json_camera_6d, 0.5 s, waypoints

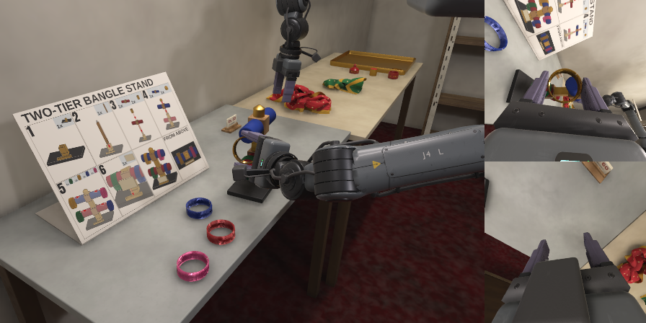R 132 -223 1219, -14 87 48, -30 -49 82, 70. L 7 -25 817, -49 -28 83, 21 -96 -20, 63. Base. Camera 532, 1 -88 -47
{"right": {"position": [0.132, -0.223, 1.219], "rotation": [-0.944, 0.031, -0.329, -0.300, -0.494, 0.816], "gripper": 0.070}, "left": {"position": [0.007, -0.025, 0.817], "rotation": [-0.846, -0.078, -0.528, 0.213, -0.956, -0.201], "gripper": 0.063}, "base": [0.000, 0.000, 0.000]}

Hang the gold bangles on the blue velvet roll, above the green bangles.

{"right": {"position": [0.132, -0.223, 1.219], "rotation": [-0.944, 0.032, -0.329, -0.301, -0.494, 0.816], "gripper": 0.070}, "left": {"position": [-0.005, -0.045, 0.830], "rotation": [-0.931, 0.029, -0.365, 0.161, -0.864, -0.478], "gripper": 0.058}, "base": [0.000, 0.000, 0.000]}
